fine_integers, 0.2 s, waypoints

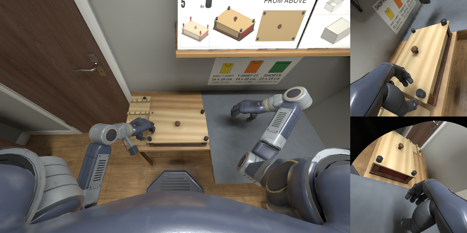R 416 -336 148, 0 0 -100, 38 92 0, 42, tips 15 18 124, 21 75 126, 4 76 126, -13 76 122, -27 78 110. L 335 139 131, 2 -4 -100, -74 67 -4, 35, tips 15 -22 124, 24 -71 125, 6 -72 125, -10 -40 66, -22 -39 60. Base. Head 0 60. Camera 98 0 724, 50 0 -87, 0 -100 0
41585,-33648,14810,-6146,-30805,-15,4249,1522,1791,12421,2145,7530,12563,432,7550,12553,-1283,7574,12157,-2745,7757,10958,33480,13899,13100,-12716,28676,-657,3508,1505,-2177,12404,2393,-7139,12496,617,-7229,12513,-1002,-4017,6609,-2162,-3943,5970,0,0,0,11,10484

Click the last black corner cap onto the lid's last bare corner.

41610,-33652,14792,-6145,-30800,-21,4241,1531,1799,12423,2148,7525,12565,435,7545,12556,-1281,7544,12154,-2740,7774,10956,36067,14626,13621,-11897,29022,-533,3535,1516,-2173,12405,2395,-7132,12498,614,-7235,12510,-1007,-4079,6567,-2100,-3927,5938,2,-18,0,7,10482
